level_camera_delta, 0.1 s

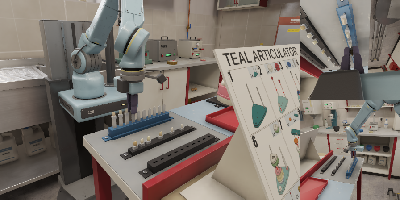R -49 211 549, -1 100 1, -61 -1 79, 7. Base. Camera 283, 0 32 95, 100 -1 0

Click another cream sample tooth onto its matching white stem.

R500505500500500500493
